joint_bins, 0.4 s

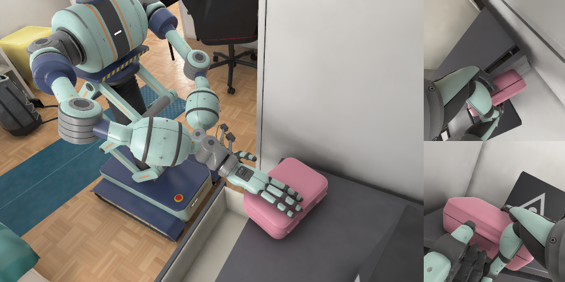R joints 87 30 -113 67 22 -33 104, 791 -212 742, 42 12 -90, 90 -18 40, 96, tips 15 -37 106, 26 141 99, 0 153 99, -23 148 93. L joints 62 -11 -95 46 -29 -49 -69, 724 -154 773, 84 -18 51, -49 15 86, 44, tips 15 -17 124, 21 -76 125, 4 -76 125, -12 -76 121. Torso joints 242. Camera 923 -615 1385, -43 57 -70, 85 51 -10

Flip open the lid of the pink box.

128 128 128 128 128 128 128 255 128 128 128 127 128 128 128 128 129 125 128 128 128 128 128 129 128 128 128 115 128 128 128 128 128 128 128 128 128 128 128 128 128
